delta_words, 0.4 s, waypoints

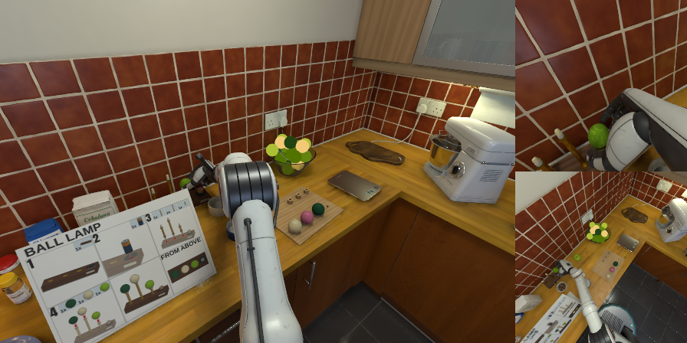R -305 602 866, -79 61 3, 4 0 100, 42, tips 22 22 176, 21 110 178, 9 61 105, -14 56 93, -31 56 84. Base. Head -42 32. Camera 1631, 0 53 85, 100 0 0

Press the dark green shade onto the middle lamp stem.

R right 26 up 34 near 2 tipaway 0 open 1t500499501i500500500m500500500r500500500l500500500 B500500500
